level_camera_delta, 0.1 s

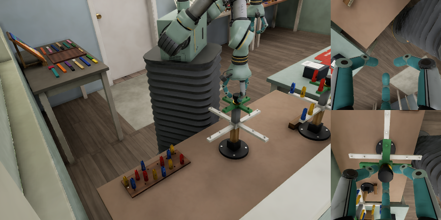R 245 528 859, 0 100 0, -11 0 99, 37, tips 0 -28 146, 23 14 145, -22 13 145. L 436 416 1310, 0 100 0, -94 0 -34, 38, tips 0 27 132, 23 -13 132, -23 -13 132. Base. Camera 829, -6 55 83, 99 10 0

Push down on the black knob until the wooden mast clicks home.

R500498500500500500503t500499501i504502501m496503502 L500500500500500500499t500501500i500500500m500500500 B500500500
